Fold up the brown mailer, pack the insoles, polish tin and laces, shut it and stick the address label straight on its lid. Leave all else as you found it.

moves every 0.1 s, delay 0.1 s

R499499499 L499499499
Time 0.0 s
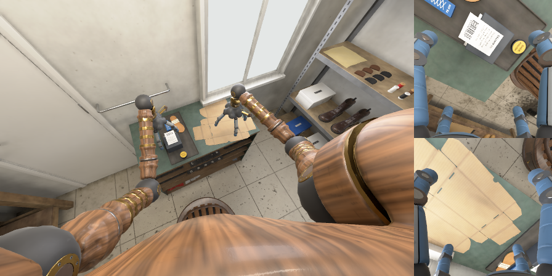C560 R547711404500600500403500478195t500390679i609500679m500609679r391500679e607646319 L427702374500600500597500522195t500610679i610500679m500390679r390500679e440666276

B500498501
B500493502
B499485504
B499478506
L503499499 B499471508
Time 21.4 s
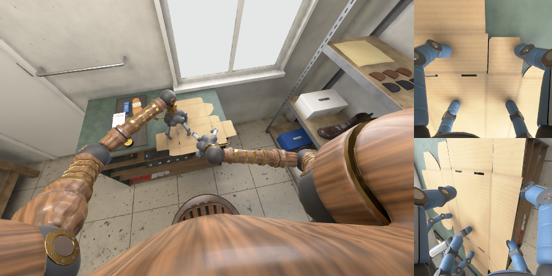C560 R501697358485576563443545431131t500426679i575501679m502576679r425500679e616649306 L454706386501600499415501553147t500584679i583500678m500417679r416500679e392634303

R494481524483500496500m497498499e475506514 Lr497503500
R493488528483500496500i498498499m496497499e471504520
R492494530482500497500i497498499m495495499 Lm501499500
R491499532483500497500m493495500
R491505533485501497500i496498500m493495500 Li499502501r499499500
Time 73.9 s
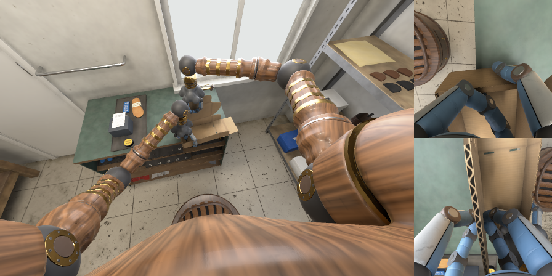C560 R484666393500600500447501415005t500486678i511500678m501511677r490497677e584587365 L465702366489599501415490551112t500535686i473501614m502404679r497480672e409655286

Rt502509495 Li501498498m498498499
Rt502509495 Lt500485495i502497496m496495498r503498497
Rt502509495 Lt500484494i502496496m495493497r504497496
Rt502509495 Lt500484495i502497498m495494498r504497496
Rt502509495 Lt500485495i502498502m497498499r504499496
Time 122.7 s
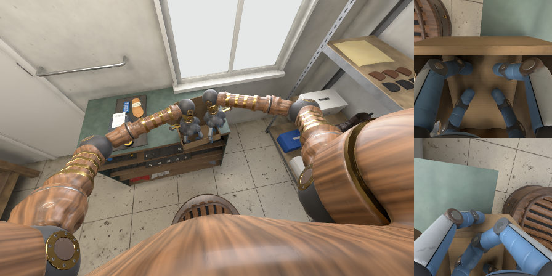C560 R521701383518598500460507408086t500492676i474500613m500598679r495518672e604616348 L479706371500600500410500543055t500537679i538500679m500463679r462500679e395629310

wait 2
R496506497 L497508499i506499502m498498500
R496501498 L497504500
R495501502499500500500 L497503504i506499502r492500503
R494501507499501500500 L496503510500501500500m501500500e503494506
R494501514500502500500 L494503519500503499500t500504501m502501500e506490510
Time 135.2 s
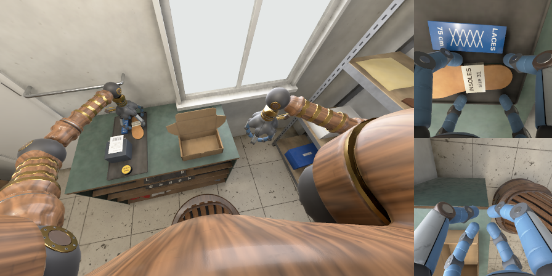C560 R570669347500600500448500415028t500476679i524500679m500524679r476500679e659604294 L379705400499600503412498548103t500562679i562500679m500439679r438500679e367613296

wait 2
Lt500497500i497500500m500503500r503500500
Lt500495500i495500500m500505500r505500500
Lt500495500r505500500
Lt500494500i495500500m500505500r505500500
Lt500494500i495500500m500505500r506500500
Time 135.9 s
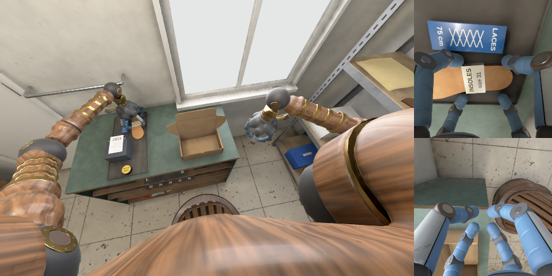C560 R570669347500600500448500415028t500476679i524500679m500524679r476500679e659604294 L379705400499600503412498548095t500557679i559500679m500443679r442500679e367613296

Lt500494500i495500500m500505500r506500500
Lt500494500i495500500m500505500r506500500
Lt500494500i494500500m500505500r506500500
Lt500494500m500505500r506500500
Lt500499500i499500500m501500500r506500500
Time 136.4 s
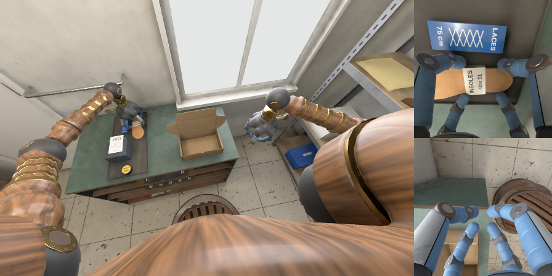C560 R570669347500600500448500415028t500476679i524500679m500524679r476500679e659604294 L379705400499600503412498548079t500548679i553500679m500449679r451500679e367613296

Lt500497499i495500499m500505499r504500499
Lt500492497i489500497m500511497r510500497
Lt500488496i482499495m500518495r515500495
L499500499t500488496i483499495m500517495r516501494
Lm501516495
Li487498496
Lt500495498i494497498m502509497r507502498
Lt500497499i497497499m502507498r503503499
hold
L500500499
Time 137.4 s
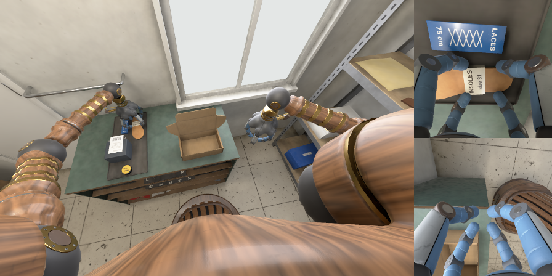C560 R570669347500600500448500415028t500476679i524500679m500524679r476500679e659604294 L378705400499600504412497548075t500545678i550501678m499451678r455499678e367613296

L500495499
L500487498i495496499m503507498
L500472497i495499499m501506498r504500499
L501458496i494499498r504499499
L508449491t500497499i493499498m502507498r505499499e486480496
L516449484499499499500t500496499i491498498m502508498r505500499e485480494
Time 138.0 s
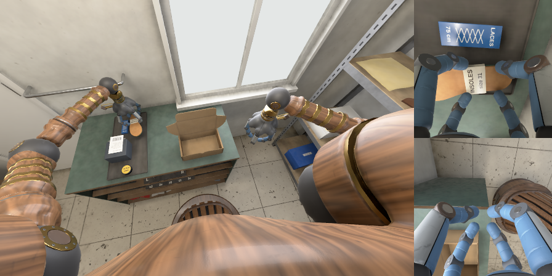C560 R570669347500600500448500415028t500476679i524500679m500524679r476500679e659604294 L379694399499600504412497548071t500543678i550502678m498452678r457500677e363609294

L526465476499493499500t500495499m502509498r506501499
L534484470499487500500t500494498i490497497m502510497r507502498
L540496462499483500500i489497497m503511497r508502497
L541499456499481499500t500493497i488497496m503512496r510502496
L543500450499480499500t500492497i487497496m503513496r511502496
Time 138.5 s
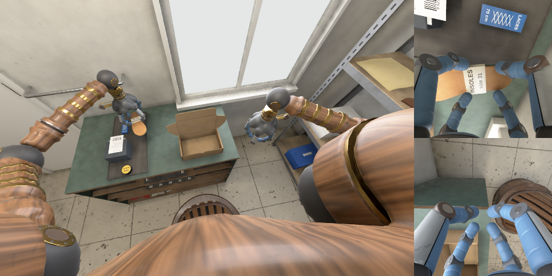C560 R570669347500600500448500415028t500476679i524500679m500524679r476500679e659604294 L394678386498600504405497532070t500543678i549502678m498453678r457499678e357608286

L545499447499479499500m503513496r511503496e502524480
L546499446499480499500i487498496m502513496r511501496e504522482
L546499447499480499500e501510489
L548500449498480499500e500502497
L548501452498480499500e500495505
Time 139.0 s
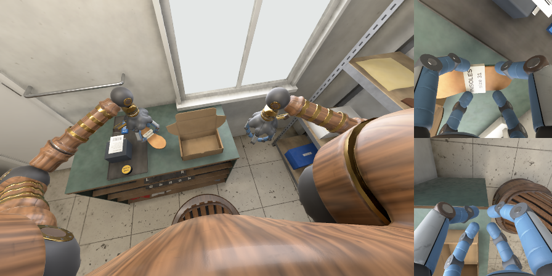C560 R570669348500600500448500415028t500476679i524500679m500524679r476500679e659604294 L418678359497600504400497494067t500542678i546502677m498455677r458498677e356620274

L548501458498480499500e501491514
L547500464498480499500e506491522
L548500474499480499500e513494529
L548500484499479499500e518491537
L548501494499479499500e526497540
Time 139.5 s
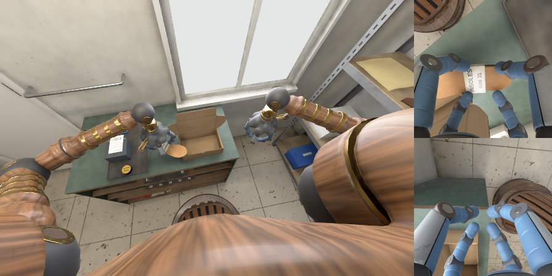C560 R570669348500600500448500415028t500476679i524500679m500524679r476500679e659604295 L444678339496600503410498457067t500542678i546502677m498455677r458498677e359616282

L548502504499479499500e531496543
L551505510499478499500e539503541
L553507513500479499500e546515534
L550508514500481499500e545519527
L541507513500484499500e538515520
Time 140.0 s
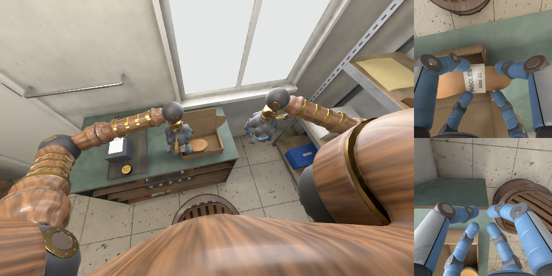C560 R570669348500600500448500415028t500476679i524500679m500524679r476500679e659604294 L471680341496600500435497424067t500542678i546502677m498455677r458498677e378618304

L523503507501491499500
hold
L499499499
hold
hold
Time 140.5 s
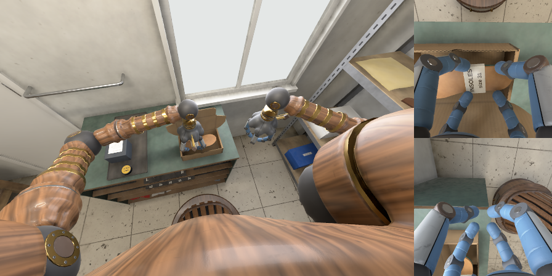C560 R570669347500600500448500415028t500476679i524500679m500524679r476500679e659604294 L483682345496600499447497415067t500542678i546502677m498455677r458498677e388621310

hold
L499500499
L498500500
hold
hold
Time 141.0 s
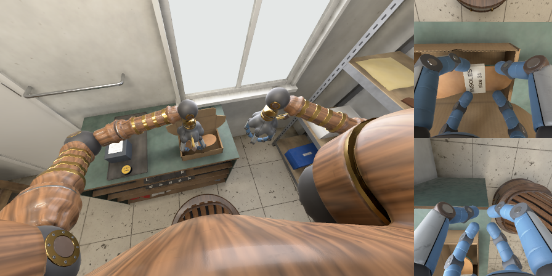C560 R570669348500600500448500415028t500476679i524500679m500524679r476500679e659604294 L482682345496600499447498415067t500542678i546502677m498455677r458498677e388621309

hold
L498512501
L497526504
L496534506
L497535507e503510494
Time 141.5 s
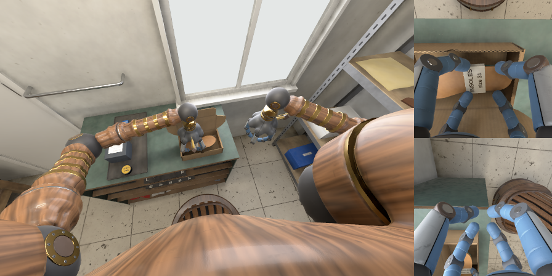C560 R570669348500600500448500415028t500476679i524500679m500524679r476500679e659604294 L482690347496600499447497415067t500542678i546502677m498455677r458498677e388624308

L498531506e503507496
L498525504
L498517503
L499511502
hold
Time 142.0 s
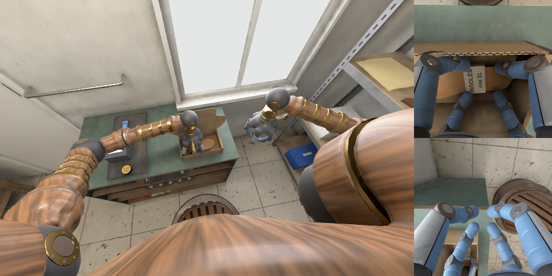C560 R570669348500600500448500415028t500476679i524500679m500524679r476500679e659604294 L481705350496600499447497415067t500542678i546503677m498456677r458498677e390628305

L499501499
hold
hold
L499499499
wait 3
L500500499t500494498i490497498m502510497r510502497
Lt500499499i495497499m502505499r504502499
Lt500506501i502497501m502497501r495502501
Lt500509501i505497501m502493501r491502501
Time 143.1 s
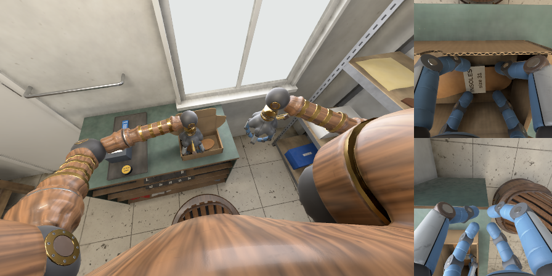C560 R570669348500600500448500415028t500476679i524500679m500524679r476500679e659604294 L481705350496600499447498415067t500542678i546503677m498456677r458498677e390629305

Li506497502m503492502r490502502
Li507497502m503492502
Lm501497501r498500501
Li504498501
L499496498m500501500
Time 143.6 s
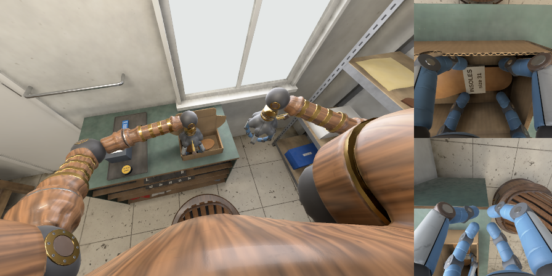C560 R570669348500600500448500415028t500476679i524500679m500524679r476500679e659604294 L481705350497600499447498415084t500551678i552500679m500448679r448500679e390629305

L500488496
L501478495i499501500
L501467492i498501499
L501460490e496487508
L501457491e497483511
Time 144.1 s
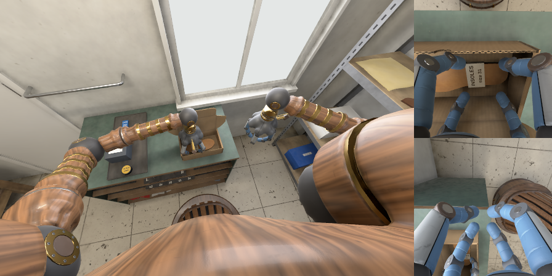C560 R570669348500600500448500415028t500476679i524500679m500524679r476500679e659604294 L481696348497600500447498415083t500551679i553499679m500448679r449500679e388627306

L501463493e497478514
L500480496e498483511
hold
hold
hold
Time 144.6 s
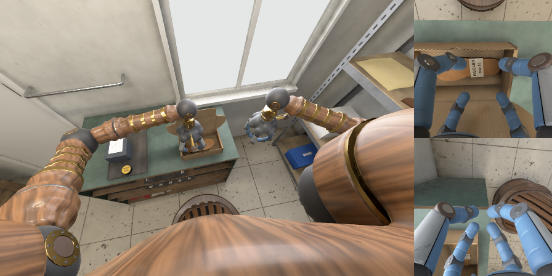C560 R570669348500600500448500415028t500476679i524500679m500524679r476500679e659604294 L482681345496600500447498415083t500551679i552499679m500448679r449500679e386619310

Lt500493501i495501501m500507500r507500502
Li495501501
Lt500495500i496500500r516500495
L499499499r516500495
Lr516500495
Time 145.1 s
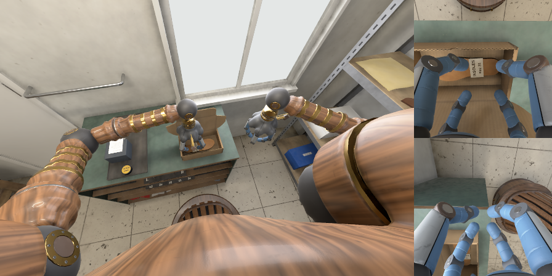C560 R570669348500600500448500415028t500476679i524500679m500524679r476500679e659604294 L482682346496600499447498415071t500545679i548500679m500455679r456500680e387619310

Lr515500494
Lr515500493
Lr515500492
Lr514500492
Lr513500491
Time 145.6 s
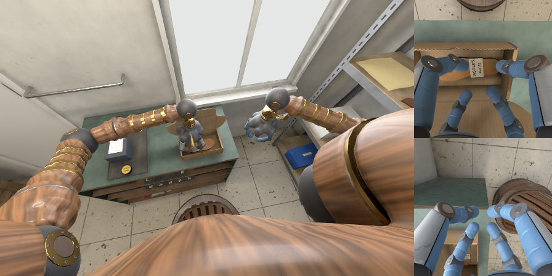C560 R570669348500600500448500415028t500476679i524500679m500524679r476500679e659604294 L482681346496600499447498415070t500545679i547500679m500455679r480500670e387619310

Lr513500491
Lr512500490
L497499498500501500500r512500490
L484499494500504500500r511500489
L469499489500507499500r511500489
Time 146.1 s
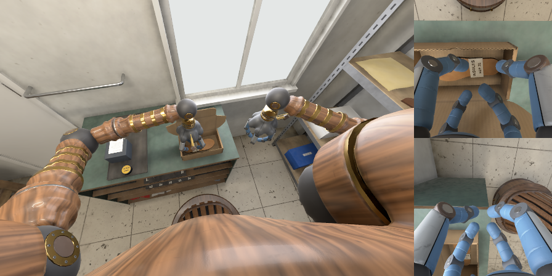C560 R570669348500600500448500415028t500476679i524500679m500524679r476500679e659604294 L481681345496600499446498416070t500545679i547500679m500455679r499500656e386619310

L457499485500510499500r510500488
L450498483500511500500r509500488e457487469
L447498482500512500500r509500488e456483466
L448499482499512500500r508500487e458482463
L448499483499512500500r507500487e461481461
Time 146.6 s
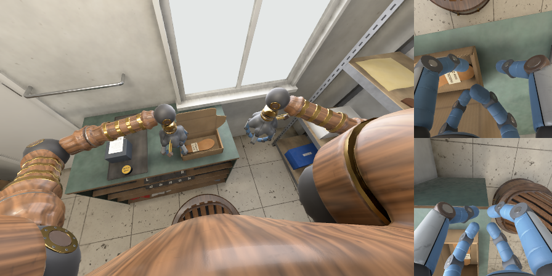C560 R570669348500600500448500415028t500476679i524500679m500524679r476500679e659604294 L459681338498600501431499427070t500545679i547500679m500455679r514500639e366614295

L448499483499512500500r507500487e463480458
L448499482499512499500r506500487e466479456
L448498483499512500500r505500487
L448498483500512500500r503500490
L448499483500512500500
